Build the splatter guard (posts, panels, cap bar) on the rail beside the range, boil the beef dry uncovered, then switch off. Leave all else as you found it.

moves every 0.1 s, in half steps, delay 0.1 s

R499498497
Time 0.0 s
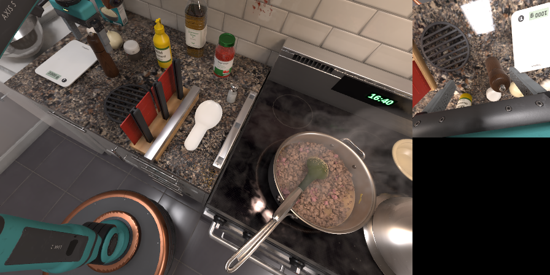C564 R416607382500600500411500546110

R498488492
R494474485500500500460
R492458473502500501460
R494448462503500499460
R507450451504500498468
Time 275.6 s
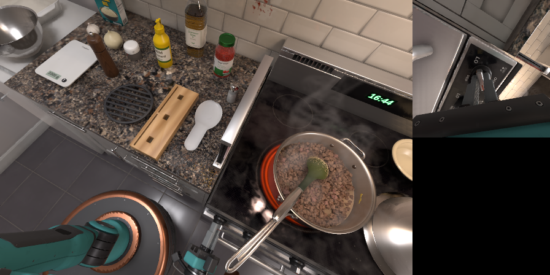C564 R518667251546500589441425530011

hold
hold
hold
hold
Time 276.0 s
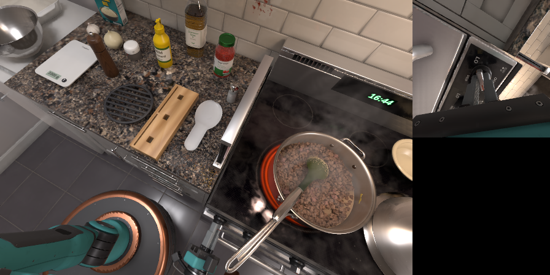C564 R518667251546500589441425530011

hold
hold
hold
hold
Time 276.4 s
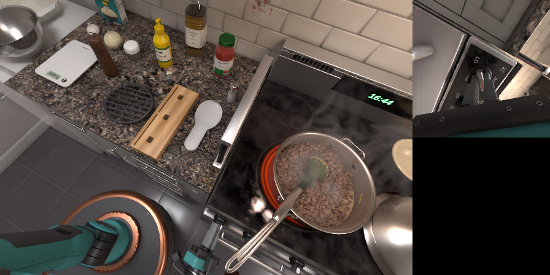C564 R518667251546500589441425530011

hold
hold
hold
hold
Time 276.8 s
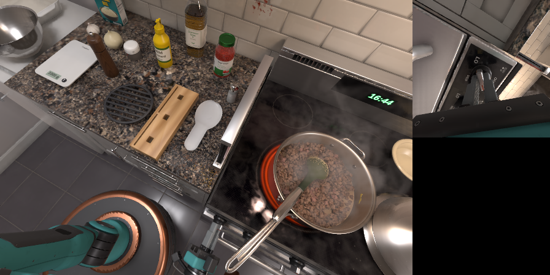C564 R518667251546500589441425530011

hold
hold
hold
hold
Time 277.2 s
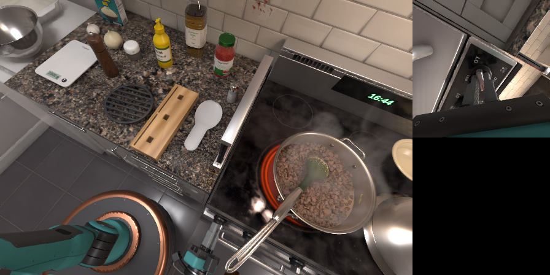C564 R518667251546500589441425530011

hold
hold
hold
hold
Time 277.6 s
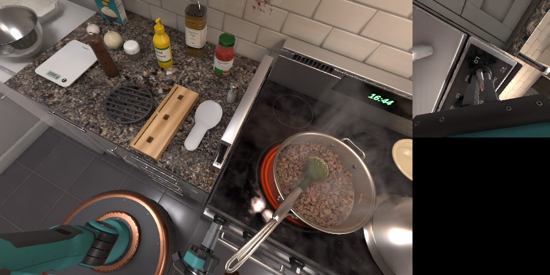C564 R518667251546500589441425530011

hold
hold
hold
hold
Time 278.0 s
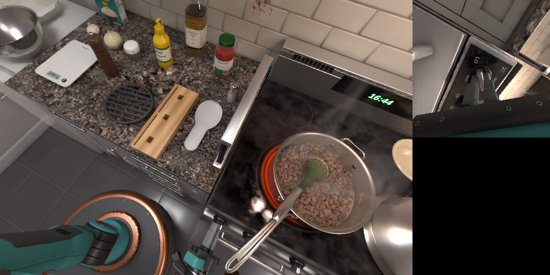C564 R518667251546500589441425530011

hold
hold
hold
hold
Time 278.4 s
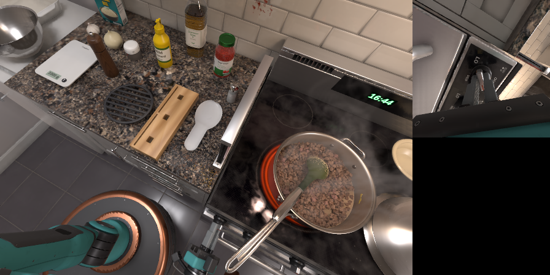C564 R518667251546500589441425530011

hold
hold
hold
hold
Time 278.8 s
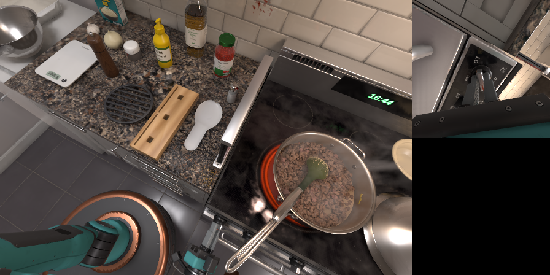C564 R518667251546500589441425530011

hold
hold
hold
hold
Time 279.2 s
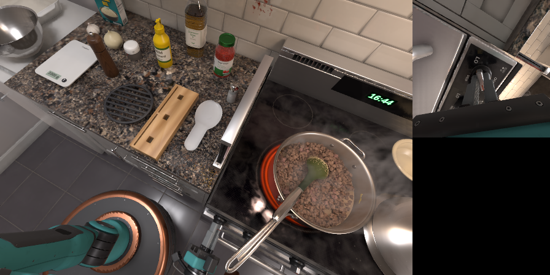C564 R518667251546500589441425530011

hold
hold
hold
hold
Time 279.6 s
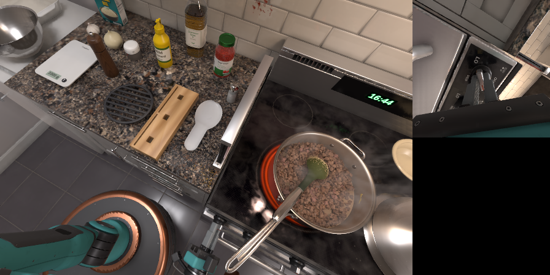C564 R518667251546500589441425530011

hold
hold
hold
hold
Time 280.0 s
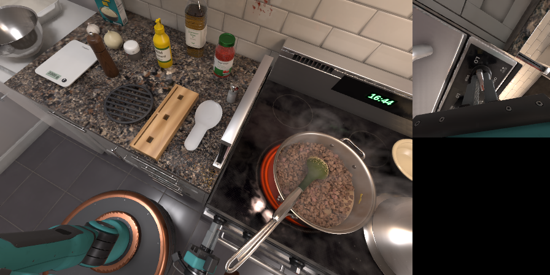C564 R518667251546500589441425530011

hold
hold
hold
hold
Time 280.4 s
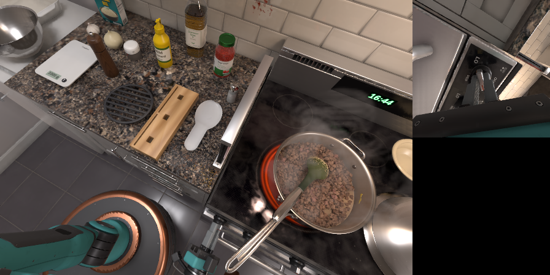C564 R518667251546500589441425530011

hold
hold
hold
hold
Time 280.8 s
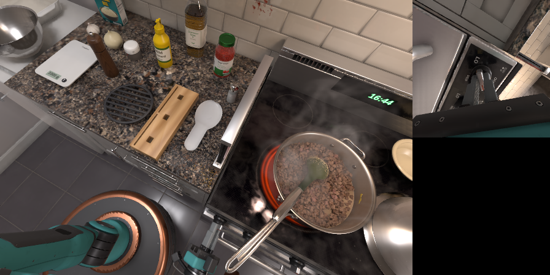C564 R518667251546500589441425530011

hold
hold
hold
hold
